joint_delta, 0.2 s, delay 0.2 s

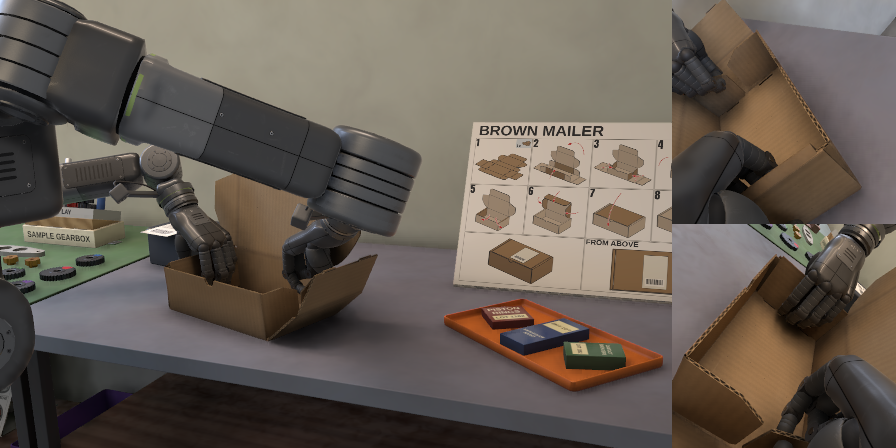R joints 61 38 -78 84 102 -51 -58, 469 -92 40, 4 9 -99, 4 99 9, 0, tips 16 34 107, 20 48 107, 7 45 62, -10 43 56, -21 41 51. L joints 38 34 -45 89 79 -74 -57, 436 128 23, 0 0 -100, -1 100 0, 13, tips 16 -35 122, 21 -62 125, 4 -63 125, -13 -63 121, -28 -61 109. Torso joints 336. Base. Camera -356 -944 427, 71 67 -22, 68 -73 -4

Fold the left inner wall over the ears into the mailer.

R495493497486507492495501t504514490i504483485m500500500r500500500l499500501 L495493499505489512523506t500503500i501496500m500497500r500496500l500496500 B500500500
